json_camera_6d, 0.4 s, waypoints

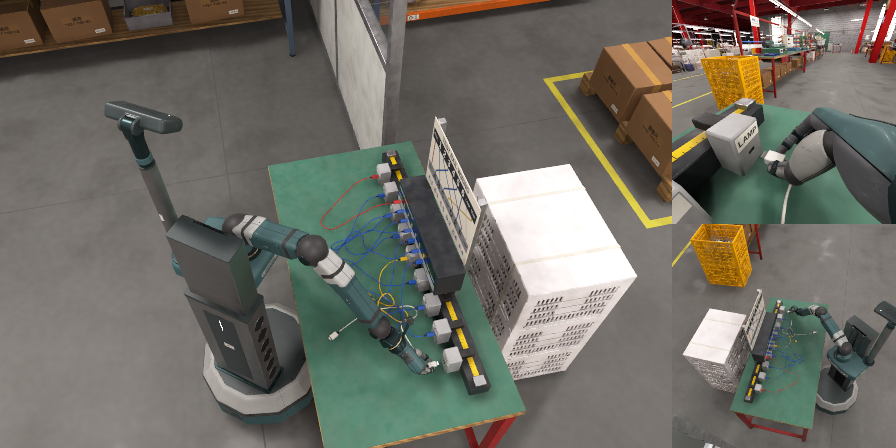R 322 481 1928, 67 31 68, 27 75 -60, 6, tips 17 32 124, 16 59 125, 7 45 63. Base. Camera 1874, -2 -60 -80
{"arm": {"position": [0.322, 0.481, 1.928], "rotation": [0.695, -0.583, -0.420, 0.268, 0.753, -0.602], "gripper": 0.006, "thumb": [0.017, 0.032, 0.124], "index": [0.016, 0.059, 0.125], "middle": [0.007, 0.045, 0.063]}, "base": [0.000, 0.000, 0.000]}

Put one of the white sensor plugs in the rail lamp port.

{"arm": {"position": [0.328, 0.480, 1.928], "rotation": [0.693, -0.586, -0.419, 0.272, 0.751, -0.601], "gripper": 0.000, "thumb": [0.018, 0.039, 0.122], "index": [0.017, 0.052, 0.123], "middle": [0.007, 0.045, 0.063]}, "base": [0.000, 0.000, 0.000]}
